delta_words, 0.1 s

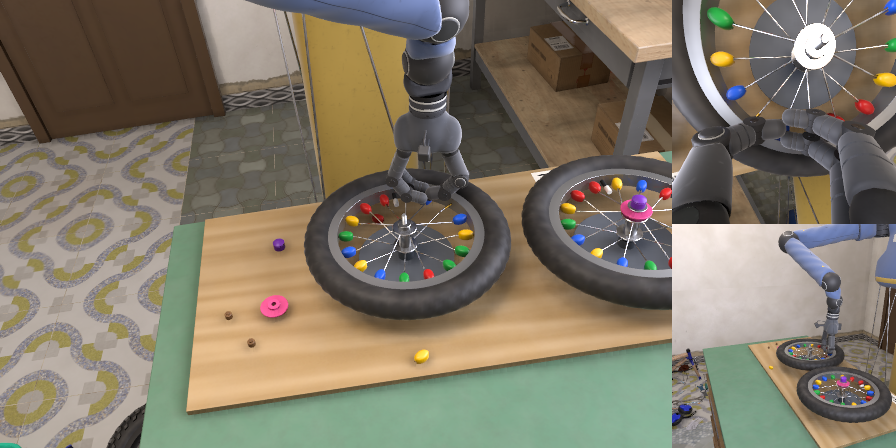R 86 699 824, -2 100 -5, -97 -1 24, 0, tips 0 -9 159, 15 7 160, -15 7 160. Camera 789, -8 67 74, 99 11 0

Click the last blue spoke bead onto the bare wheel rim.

R left 1 down 8 open 1t500503497i500497498m500497498
